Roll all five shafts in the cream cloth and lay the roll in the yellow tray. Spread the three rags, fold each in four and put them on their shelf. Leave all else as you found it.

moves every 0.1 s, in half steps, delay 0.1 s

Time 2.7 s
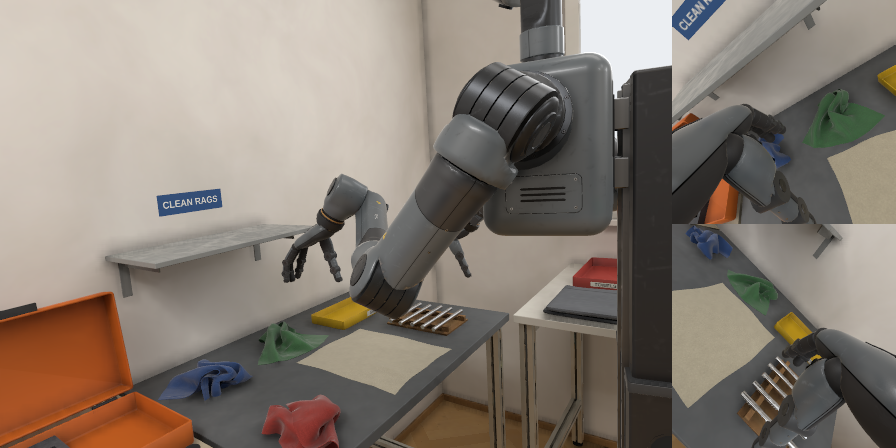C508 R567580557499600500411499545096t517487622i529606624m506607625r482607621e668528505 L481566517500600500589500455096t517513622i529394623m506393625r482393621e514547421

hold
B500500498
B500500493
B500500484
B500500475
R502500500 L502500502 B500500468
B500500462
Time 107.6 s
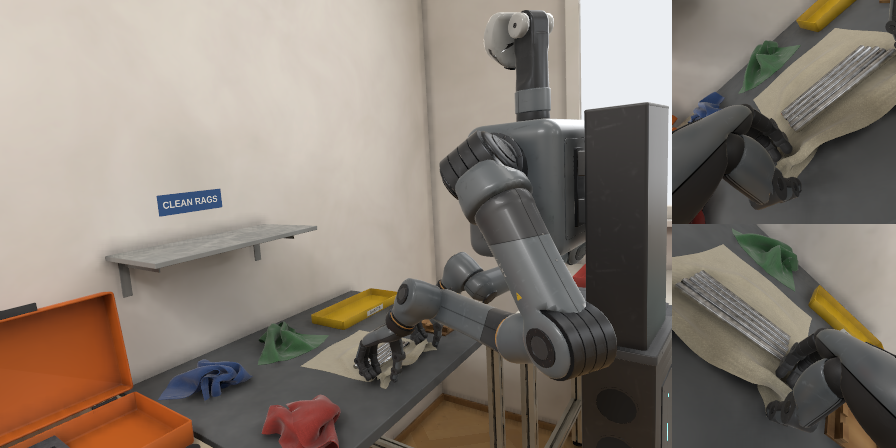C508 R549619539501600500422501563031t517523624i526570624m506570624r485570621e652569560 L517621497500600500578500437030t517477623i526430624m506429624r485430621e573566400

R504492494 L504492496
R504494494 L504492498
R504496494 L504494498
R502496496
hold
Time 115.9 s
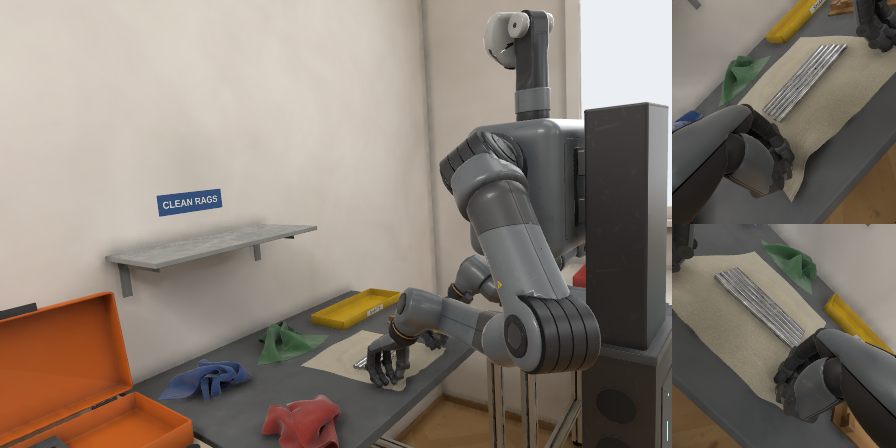C508 R555622535501600500414501550000t518546618i525559623m506560622r486560621e657565562 L521624493500600499560499420000t518454618i524444622m506438622r486439621e562559389

Rt500503500i499492498m500497500r500496500 Lt500507503i500498501r500502500
Rt501504499i499491498 Lt501497500i500502500m500501500r500503500
Rt501505499m500497500r500497500 Lt502485495i499508498m500503499
Rt501506498i499491497m500497499
Rt501504499i499493498m500498500r500498500 Lt499514504i501493502m500498502r500495500
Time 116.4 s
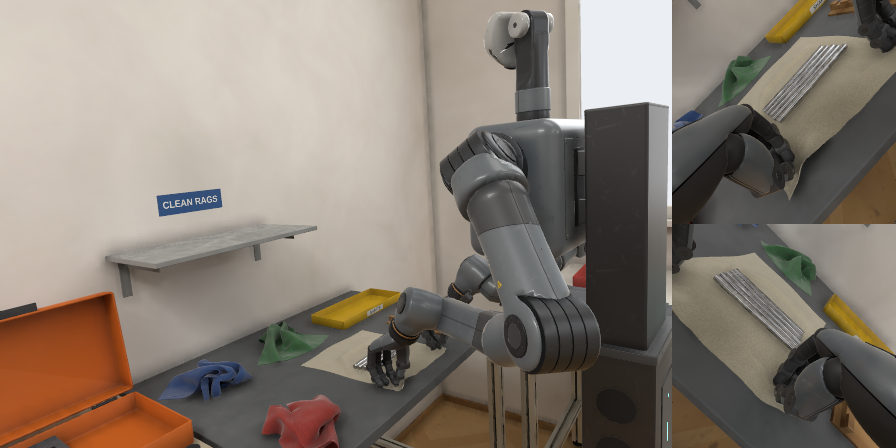C508 R555622535500600500414501550000t518545620i524557624m506557623r487555621e657565562 L521624493500600499560499420000t518454620i524444623m506441623r486442621e562559389

Rt500500501i500495498r500498500 Lt499515504i501492502
Rt500497501i500496499m500499500 Li501491502
Rt500496501i500497499 Li501493502m500497501
Rt500496501i500499500m500500501r500499500 Lt499505501i501494502
Rt499496502 Lm500497501
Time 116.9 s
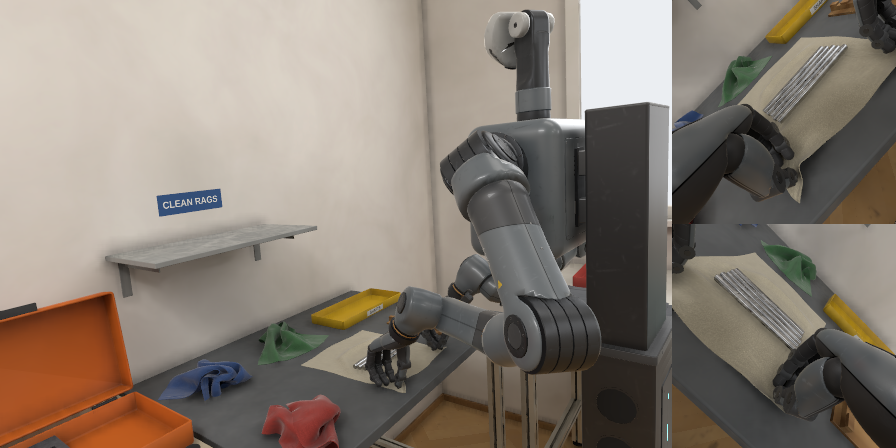C508 R555622535500600500414501550000t518541621i524556624m506557624r487553621e657565562 L521623493500600499560499420011t517466623i525438624m506438624r486437621e562559389

Rt499496502i500500501m500501501
Rm500501500 Lt500502500
Rr500499500
Rt500501500i500499500m500499500 Lt500499500i500499500m500501500r500501500
Rt501510497i500495498m500497499r500499500 Lt500495500i500505500m500505500r500504500
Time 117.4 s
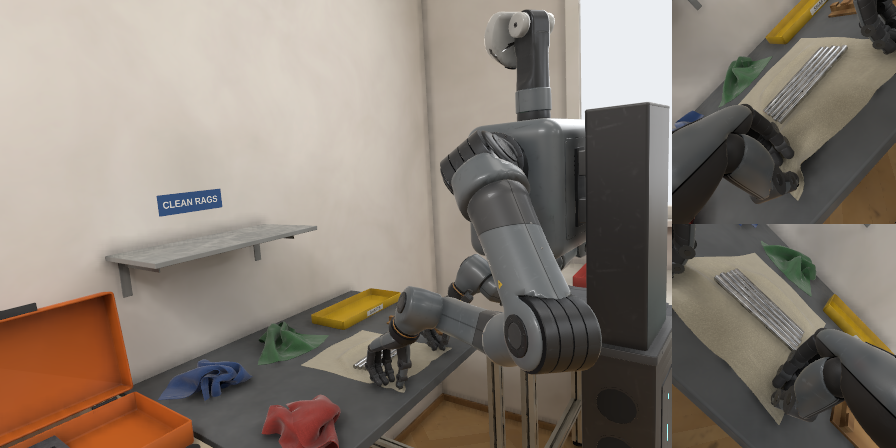C508 R555622535500600500414500550003t517537623i524555625m506557624r487552621e657565562 L521623493500600500560500420016t517470624i525437625m506437625r486437621e562559389

R502504500t502520492i499489495m500494497r500499500 L500504498
R504504498t504527487i499484492m500492496 Lt500495500i499506500m500505500r500504500
R504502496t504522489i499485493 L502504496t500495500i499506500m500505500r500504500
R504502496t504520490 Lt500495500i499506500m500505500r500504500
L502506496t500495500i499507500m500506500r500505500
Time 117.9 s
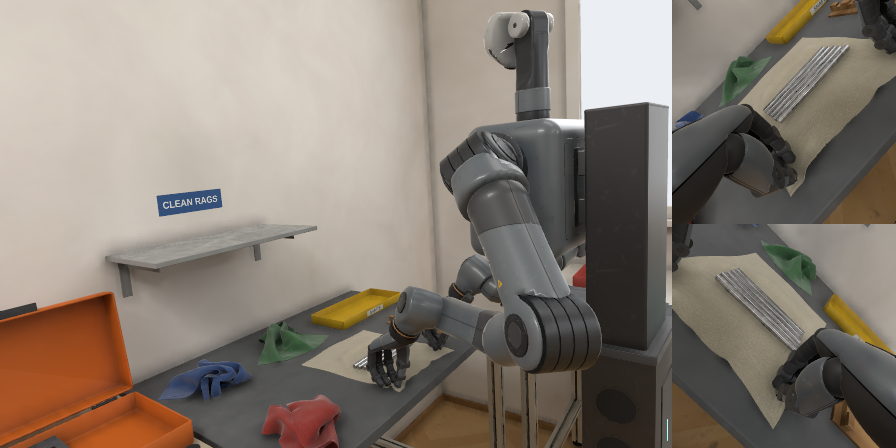C508 R556622535500600500414501550000t516547620i524554624m506553622r487551621e658565562 L521623492500600500560500420000t517462624i524446625m506445625r487444621e562559389

Rt501495503i500499501m500500502r500497500 Lt500495500i499507499m500506500r500505500
R502502500t501496503i500498501m500499502 Lt500495500m500506499r500505500
Ri500497500m500498501 Lt500494500m500501499r500505500
Rt500502501i499494499m500496500 Lt501492497i500504498m500504498r500504500
R500500500500500500500t500504500m500495500 L498500500500500500500t502481492i499512495m500508496
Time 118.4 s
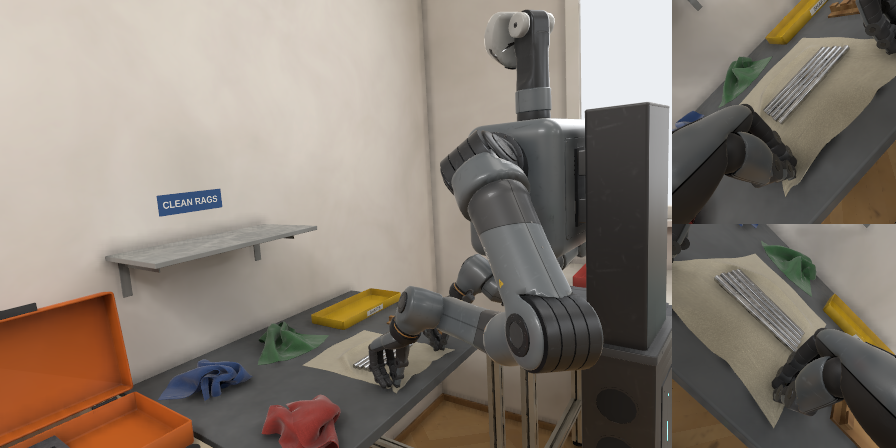C508 R556621535500600500414500550000t516542624i524553625m506552625r487548621e658565562 L522623492500600500560500420000t517458625i524449625m506447625r487451621e562559389

Rt501505500i500495499m500499500 Lt504471486i498519492m500512495
Rt502516494i499489496m500495497 Lt505468484i498520491m500512494r500501500
Rt504527487i499482492m500492495
Rt505532483i498479490m500489494
hold
Rt506529485
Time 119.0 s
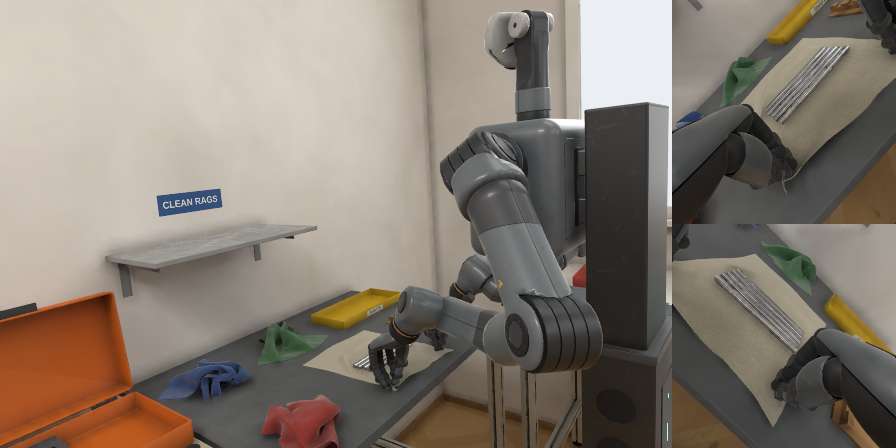C508 R556621535500600500414500550000t515546623i524551625m506551625r487548621e658565562 L521623492500600500560500420000t514457623i523453624m506449625r487453621e562559389

hold
hold
hold
hold
hold
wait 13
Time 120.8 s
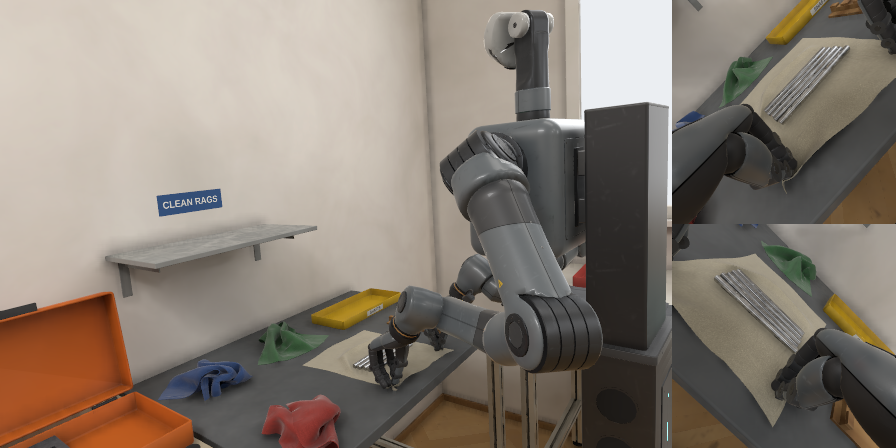C508 R556621535500600500414500550000t515546623i524551625m506551625r487548621e658565562 L521623492500600500560500420000t514457623i524453624m506449625r487453621e562559389

hold
hold
hold
hold
hold
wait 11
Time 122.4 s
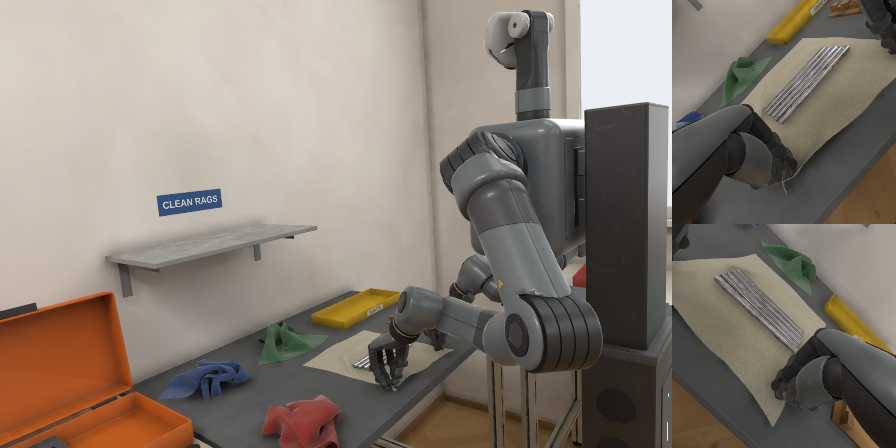C508 R556621535500600500414500550000t515546623i524551625m506551625r487548621e658565562 L521623492500600500560500420000t514457623i524453624m506449625r487453621e562559389

hold
hold
hold
hold
hold
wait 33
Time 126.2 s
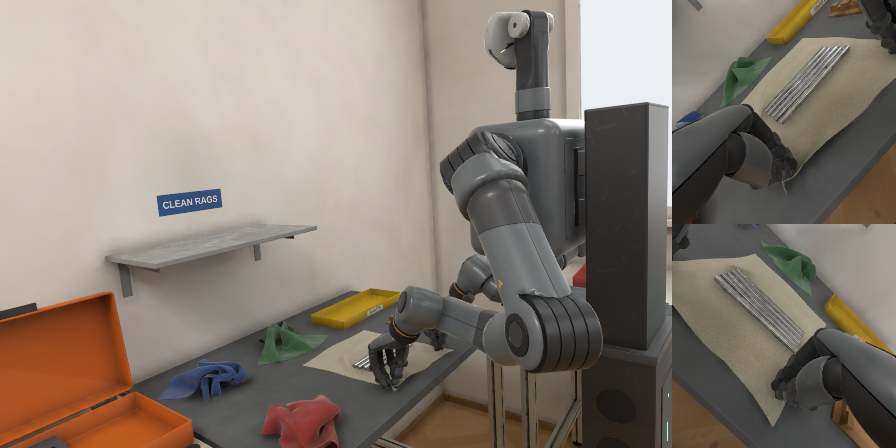C508 R556621535500600500414500550000t515546623i524551625m506551625r487548621e658565562 L521623492500600500560500420000t514457623i524453624m506449625r487453621e562559389

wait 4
R498494500 L500496500
R498488500 L502490500
R500484500 L500486500
R500486500 L500484500
R500492500
hold
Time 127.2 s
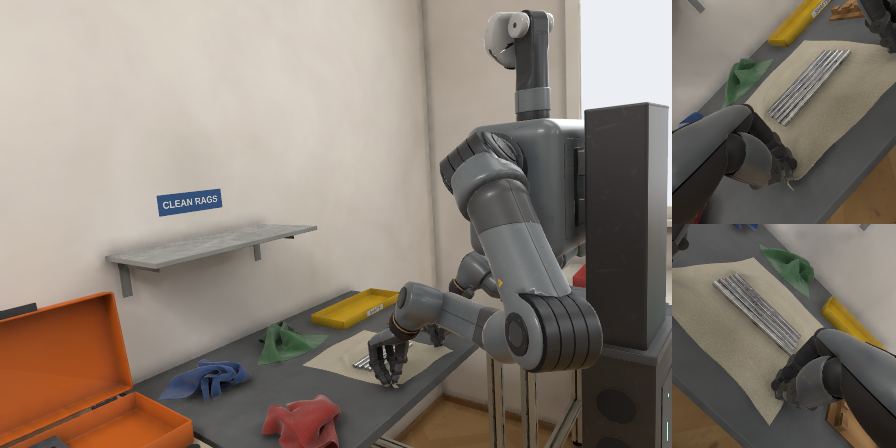C508 R556618535500600499414500550000t515546623i524551625m506551625r487548621e658564562 L521620492500600500560500420000t514457623i524453624m506449625r487453621e562558388

Rt502497501i500500499m500501500r500503500
Rt501496500i500501500
Rt500496500m500501500r500503500
Rt500500499i500498500
Rt500503499i500497499m500499500
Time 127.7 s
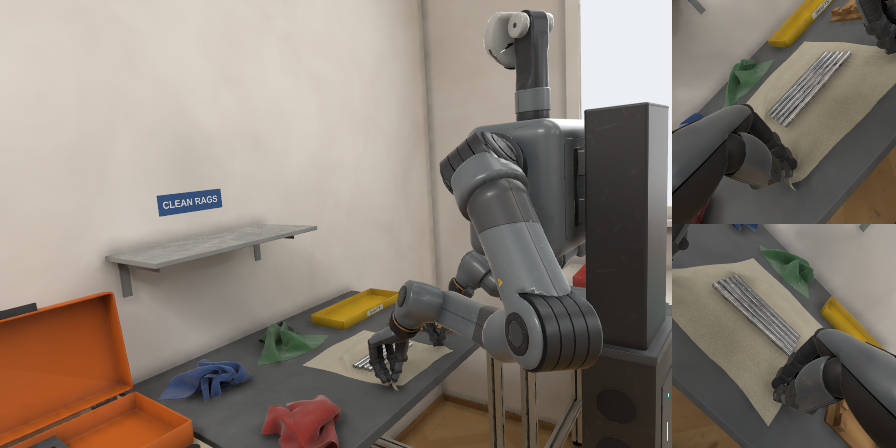C508 R556618535500600500414500550000t516542623i524553625m506552625r487551621e658564562 L521620492500600500560500420000t514457623i524453624m506449625r487453621e562558388

hold
hold
hold
hold
hold
hold
hold
hold
hold
hold
hold
hold
Rm500499499
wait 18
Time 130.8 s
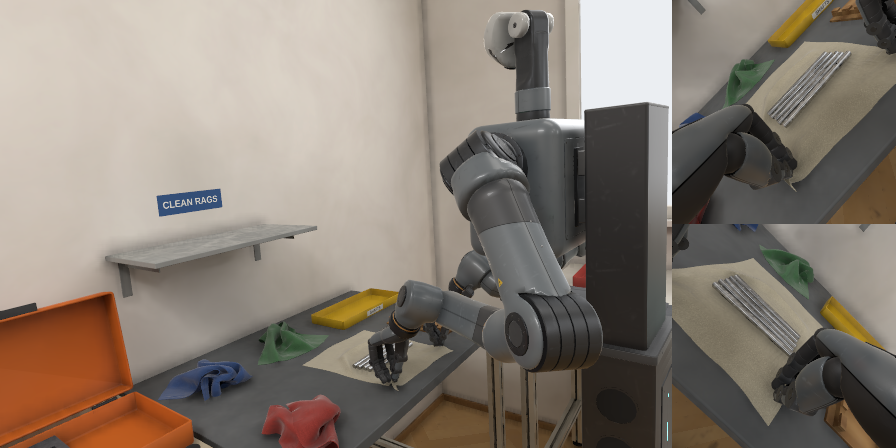C508 R556618535500600500414500550000t516542623i524553625m506551625r487551621e658564562 L521620492500600500560500420000t514457623i523453624m506449625r487453621e562558388

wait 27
Ri500498499
hold
hold
R500500500500498500500t500502499
R500500500500494500500t500495500i500504501m500505501r499506501
R498500500500492502500t500483501i501513502m500513501r499511500
R498498500500490502500t499475501i502520501m500517500r498522501
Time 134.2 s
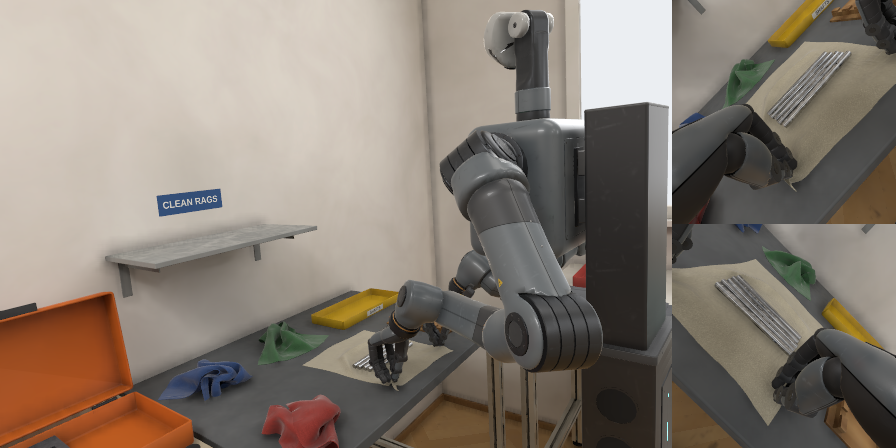C508 R555618535500600500411500546012t516532624i525561626m506560625r486560621e658564563 L521620492500600500560500420000t514457623i524453624m506449625r487453621e562558388

R498498502502488502500t500481500m500518500r499516500
R496498502502484502500i501512498m500512499r499511499
R496500502502484502500i501505499
R496500502500484502500i500502499
R498500502500482502500r500501500
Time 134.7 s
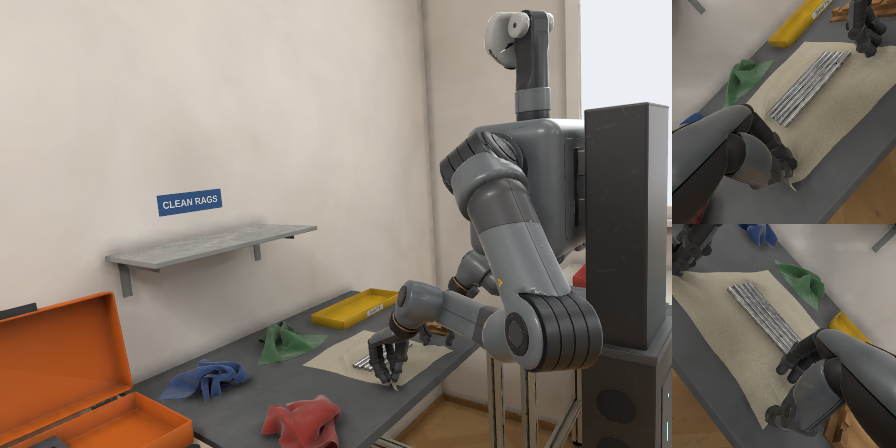C508 R554618535498600501406498534041t516518623i526576625m506575624r485575621e659561567 L521620492500600500560500420000t514457623i524453624m506449625r487453621e562558388

R498498502500482502500t501501500
R498498502500484502500
R496500502500486502500
R496502502500488502500
R498506502500490502500e497488512
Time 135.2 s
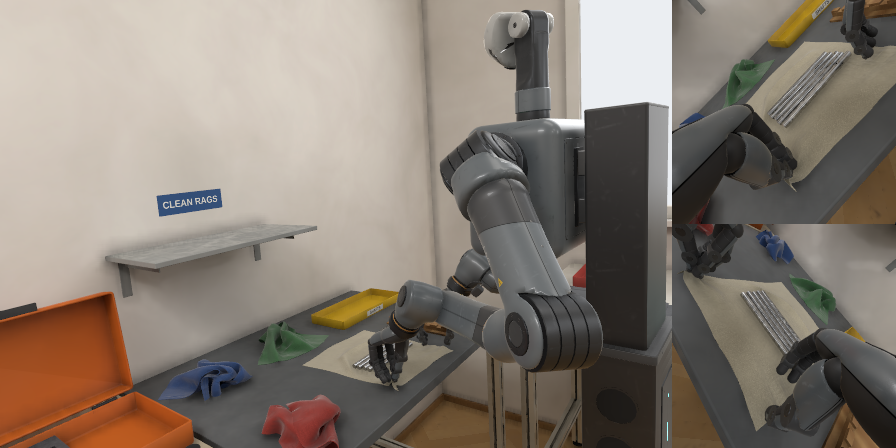C508 R553618535496600501402496520040t517519623i526575625m506575624r485575621e659557571 L521620492500600500560500420000t514457623i523453624m506449625r487453621e562558388

R500510500
R500512500500498500500
R500508498
hold
hold
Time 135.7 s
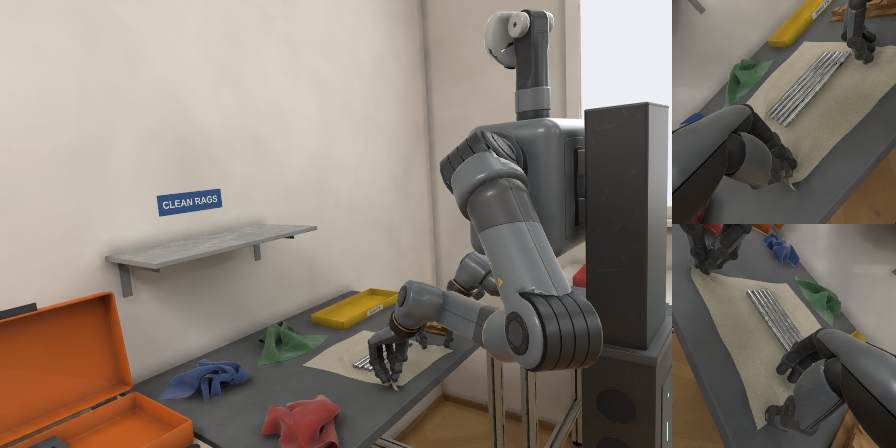C508 R553620535496600501402496517040t517519623i526575625m506575624r485575621e658556572 L521620492500600500560500420000t514457623i524453624m506449625r487453621e562558388

hold
R500504500
R500510500
R500514500
R500512500
R502512502
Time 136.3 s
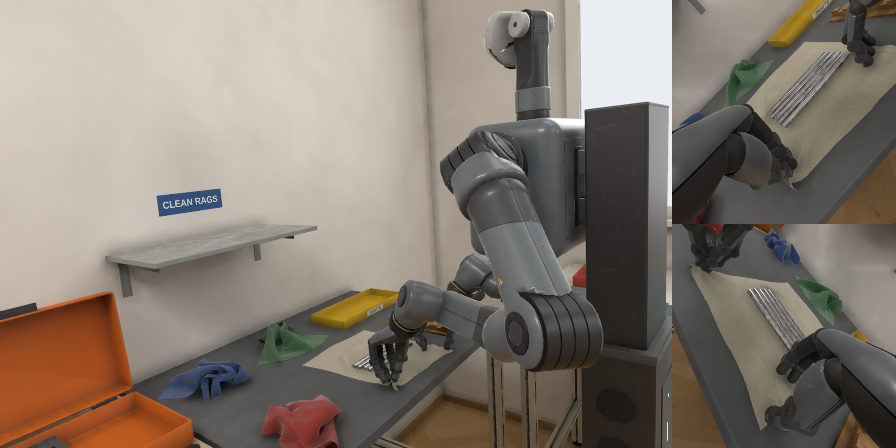C508 R553621535496600501402495517041t516518623i526575625m506575624r485575621e658557571 L522620492500600500560500420000t514457623i523453624m506449625r487453621e562558388

hold
R502510502t501500501
R502508502
Rt502500501
R502508502
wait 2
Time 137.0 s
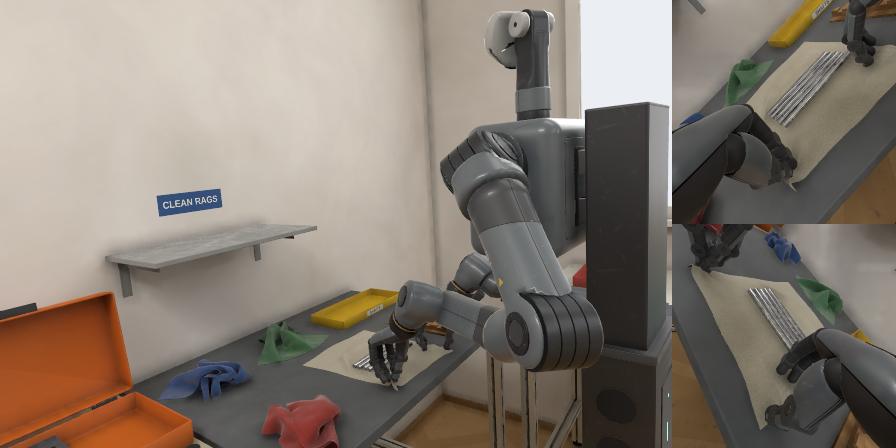C508 R553621535496600500402496517040t517519624i526575625m506575624r485575621e658557571 L521620492500600500560500420000t514457623i524453624m506449625r487453621e562558388

Rt501501500i500498500m500498500r500499500
R500508500t501505499m500499500r500495500
Rt501509499i500495499m500498500
Rt501512498i500494499m500498500r500496500
R500506502t501511498i500494499m500497499r500497500
R498506502t501510498i500495499m500497499r500497500
R498506502m500497500r500497500
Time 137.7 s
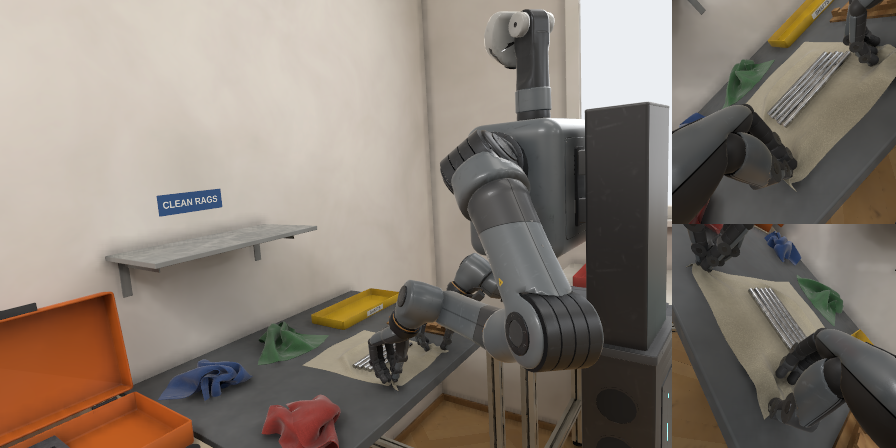C508 R553622535496600500402496517023t517530622i525568624m506571624r485569621e658557571 L521620492500600500560500420000t514457623i524453624m506449625r487453621e562558388

Rt500503500i500498500
R498506502t500499501m500498500r500498500
Rt500497502i500500501r500498500
Rt500496502i500501501r500497500
R500508502t499495502m500499501
hold
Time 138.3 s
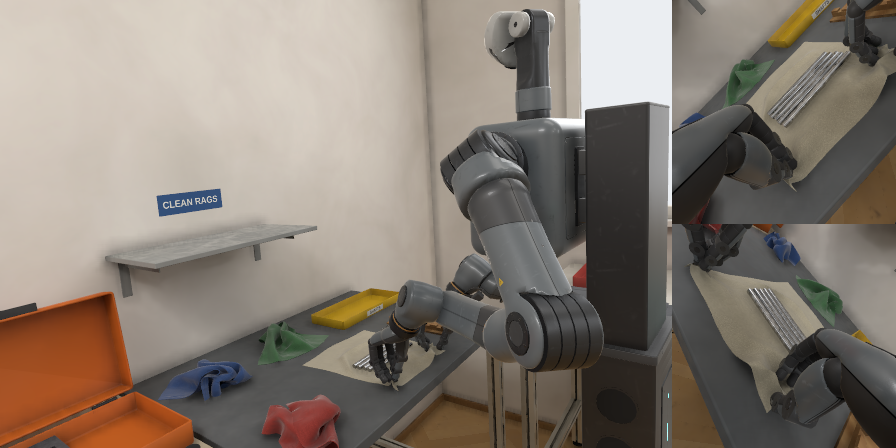C508 R553622535495600501402495517017t518534622i525566624m506568624r486564621e658557571 L521620492500600500560500420000t514457623i523453624m506449625r487453621e562558388

Rt499495501r500501500
Rt499494501r500502500
R500508502m500499500r500503500
Rt499495502i500499500m500498500r500501500
Rt500500501i500498500m500499500r500496500
R502510502t500506499i500495499m500498499
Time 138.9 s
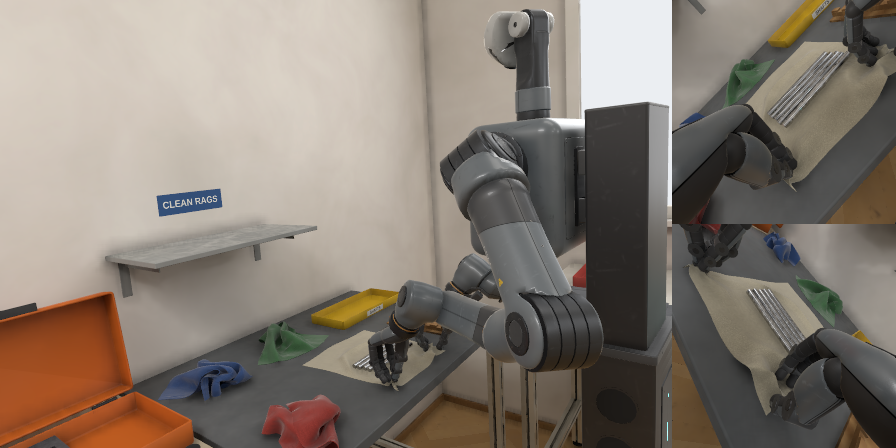C508 R552622535495600500402495517018t517532622i525566624m506566625r486566621e657557571 L521620492500600500560500420000t514457623i523453624m506449625r487453621e562558388

Rt501509498i499493499m500497499r500496500
R500508502t501509498i500494499m500496499
R498506502t501507498i500496499r500498500
Rt500503499m500497499r500498500
Rt499499501i500500501m500499500r500498500
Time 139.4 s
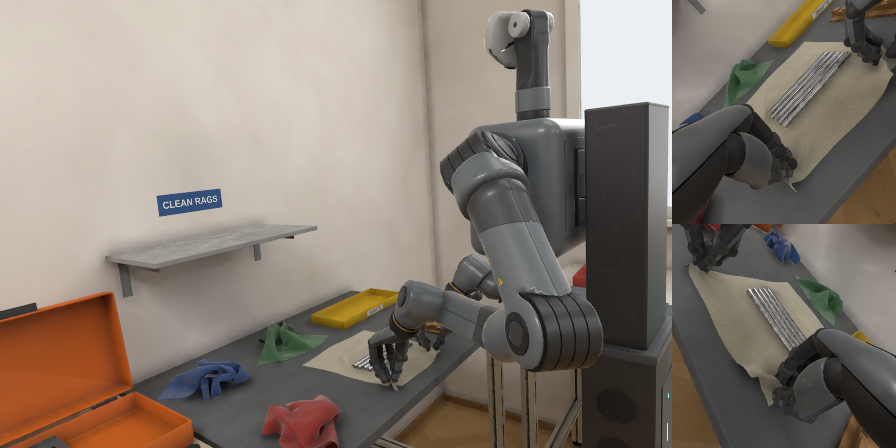C508 R552622535495600501402495517002t518542620i525558623m506562623r486560621e657558571 L521620492500600500560500420000t514457623i523453624m506449625r487453621e562558388

Rt499496502i500502501m500500501
Rt499495502r500498500
Rm500499501r500498500
Rt500495502
Rt500495502
Rt500498501r500499500
R502508500t501507498i500494499m500497499
Rt502517493i499488496m500493497
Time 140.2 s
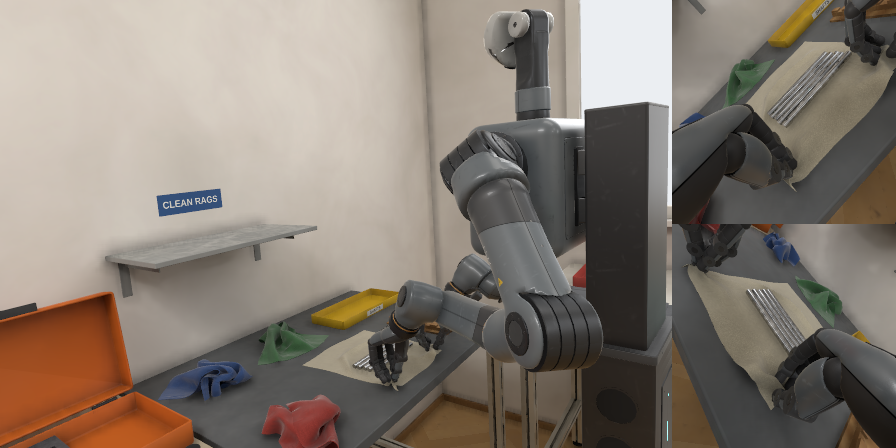C508 R552622535495600501402495517005t517539622i525560624m506561624r487557621e657558571 L521620492500600500560500420000t514457623i523453624m506449625r487453621e562558388

Rt503523489i499485494m500491496r500499500
Rm500492497
Rr500499500
Rt503521490
Rm500491497r500499500
Ri499486495
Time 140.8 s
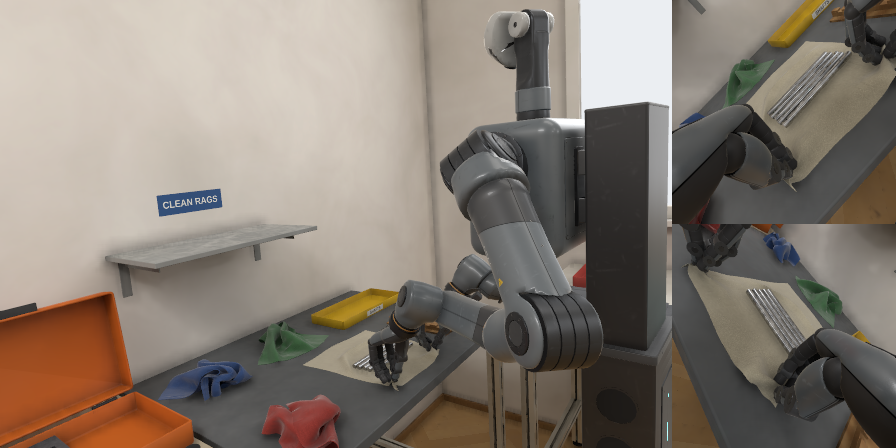C508 R552622535495600501402495517000t516543621i524557623m506560624r487555621e657558571 L521620492500600500560500420000t514457623i523453624m506449625r487453621e562558388

Rt504521490i499485494
Rr500499500
Rt505521490m500491497
R504506502 L498498500
R502496504500504498500i499485494 L494494504500498500500
R502486508500510496500r500499500 L490488508500496500500
R500476510498514496500t505521490i499484494m500490496 L488482511500496500500
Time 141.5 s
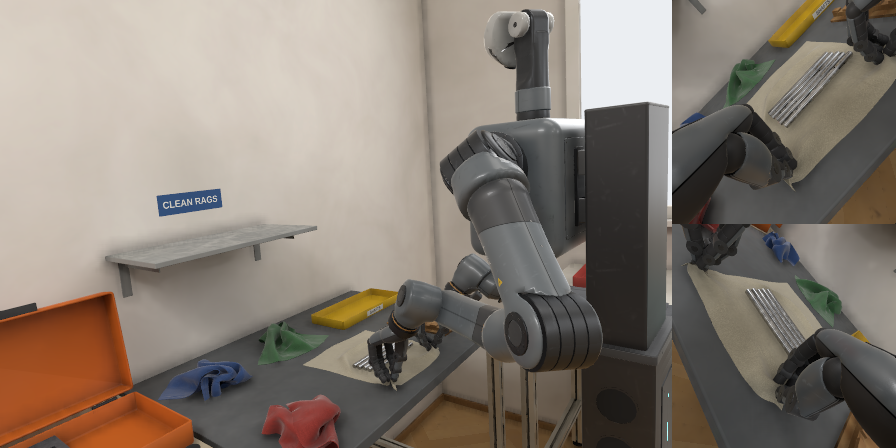C508 R552621536496600501402496519000t515545620i524557624m506560625r487554621e657558571 L521619493500600500561500421000t514457623i524453624m506449625r487453621e561559389

R499472512498514494500 L483480513500496500500
R497472512498514494500m500489495r500499500 L481480513498494498500
R491474514498514494500t505521490i499484493 L479484515496494496500
R487478515498512492500i499484493r500499500 L477486517494494496500
R485482517498512492500 L477488517492494496500
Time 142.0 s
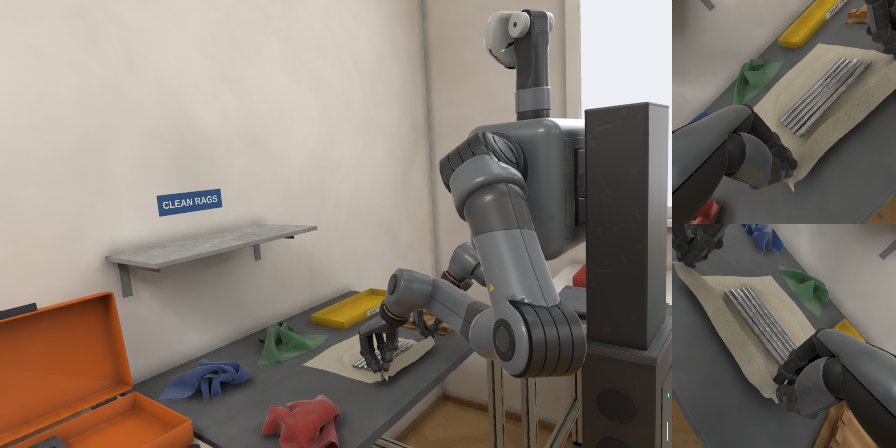C508 R550614540502600499406502533000t515546620i524556624m506557624r487552621e654559572 L515614497503600497566496425000t514457623i524453624m506449625r487453621e557564394

R481484519498512492500 L479490517492496494500
R479486521496512490500 L479490515494496494500
R477488521496510490500i499483493 L479490515494494494500
R477488519496510490500e465502513 L479490515492494494500
R481490517496510492500m500491496 L483492513494496496500
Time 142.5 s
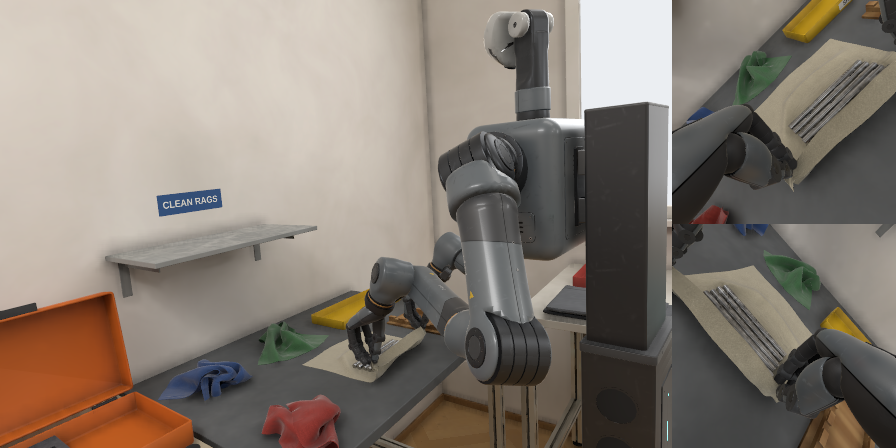C508 R546610545510599496410511541000t515546620i524556624m506557624r487552621e645560574 L510611501508599492568488428000t514457623i524452624m506449625r487453621e550570403

R483492515498508494500t505521489r500499500 L488494511496498498500
L494496506
R498498502
R502500500500500500500
hold
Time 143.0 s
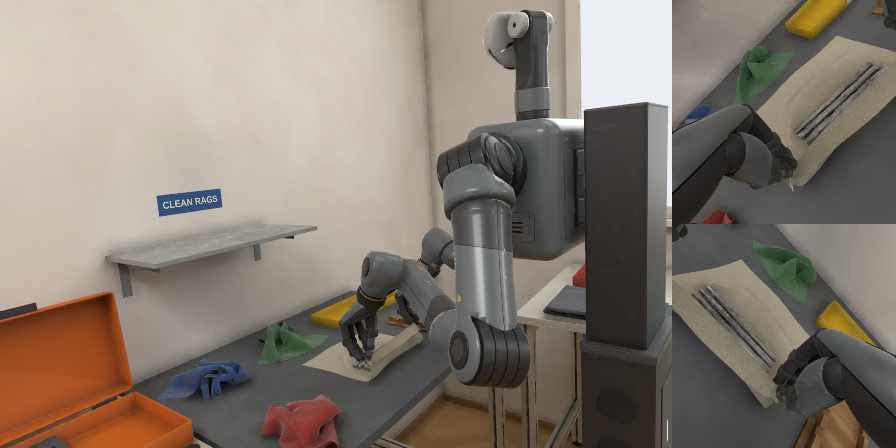C508 R543609547514599494412515545000t515546620i524556624m506557624r487551621e642560575 L508610502510599489569485429000t514456623i524452624m506449625r487453621e548571405

R500500500m500491496
L500500500
hold
hold
hold
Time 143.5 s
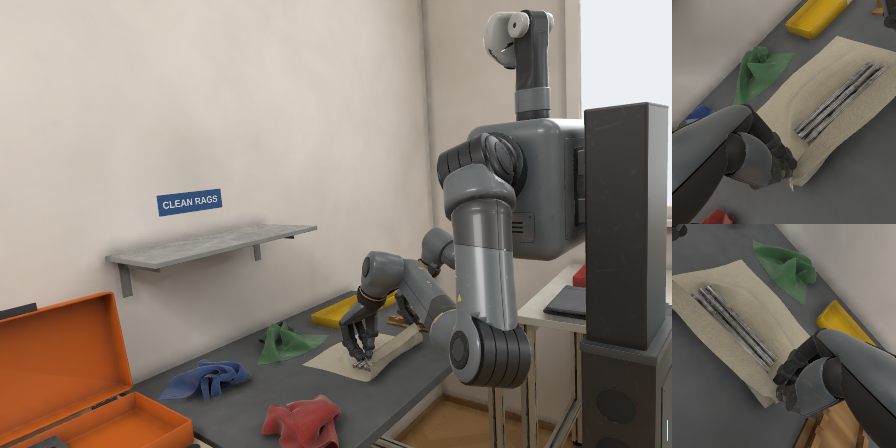C508 R543609547514599494412515545000t515546621i524556624m506557624r487551621e642560575 L508610502510599489569485429000t514456623i524452624m506449625r487453621e548571405

hold
L500500500500500498500
hold
hold
hold
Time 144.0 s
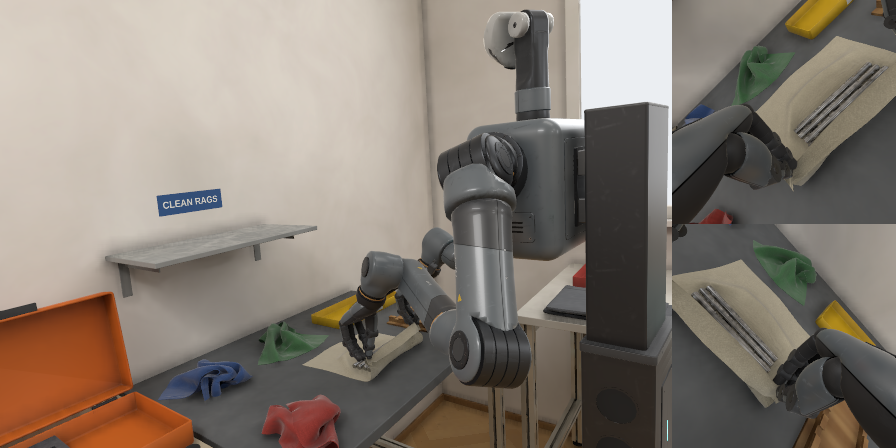C508 R543609547514599494412515545000t515546621i524556624m506557624r487551621e642560575 L508610502511599489569485429000t514456623i524452624m506449625r487453621e547571405

hold
hold
R494502506496502496500 L494502506496498498500
R488502509494504492500 L486504511494498494500
R481502513494506490500 L481504515490498492500
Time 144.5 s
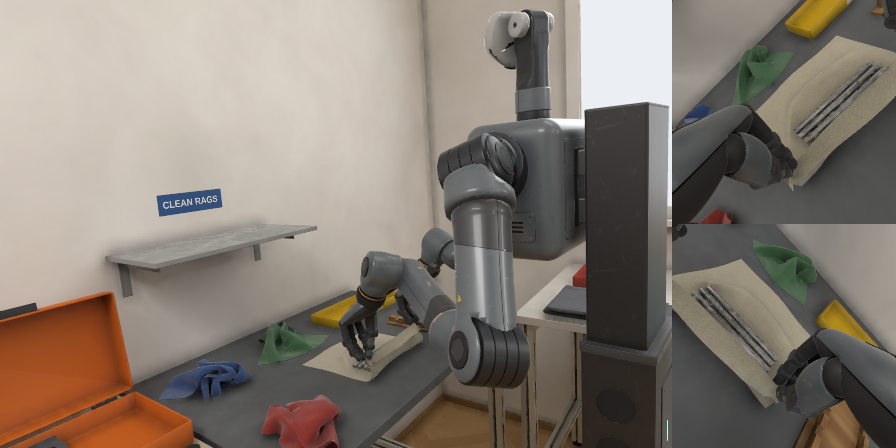C508 R543609547516598492413518546000t515546621i524556624m506557624r487551621e640561575 L507610503512598488569483430000t514456623i524452624m506449625r487453621e545573408

R479504515492506490500 L481504515490498490500
R479504515493506488500 L481504515490498490500
R481504515493506488500 L481506515490498490500
R481506513492506490500 L481506517490496490500
R481506513492506490500 L483508515490496490500
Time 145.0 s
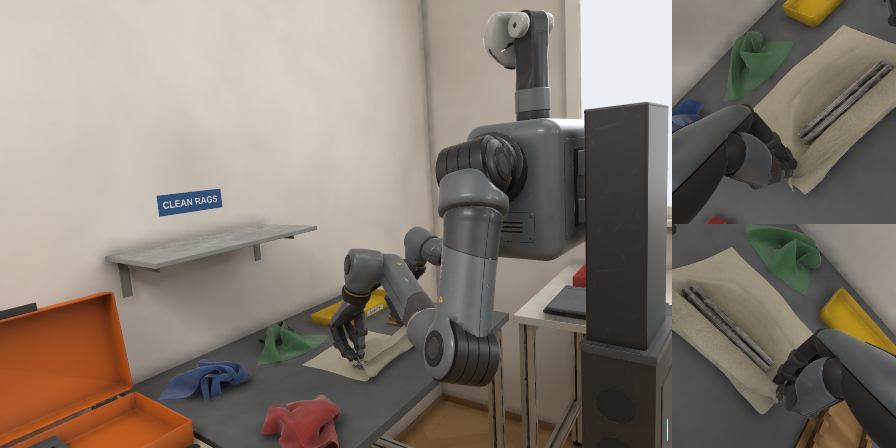C508 R537611551526595484419531549000t515546620i524556624m506557625r487551621e631561575 L502612508523595479569469434000t514456623i524452624m506449625r487453621e538576419

R485510513493504488500 L483510515490498490500
R485512513493504488500 L483512513490498490500
R486514511493504488500 L485514513490498492500
R486514511492504490500 L485516513490498492500
R490512510492504492500 L488514511492498492500
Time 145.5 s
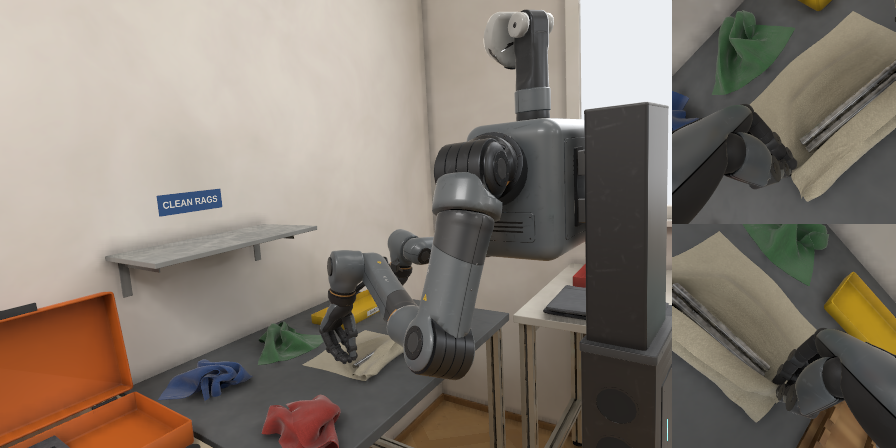C508 R533614554536590476424543549000t515546620i524556624m506557625r487551621e623561575 L498615511532590471567457439000t513455623i524452624m506450625r487453621e532577428

R492510508494504492500 L492510510494498492500
L496506504496498496500t503502501i500497501m500500499r500496500
hold
Li500498500
Lt502497499i500501499m500502499
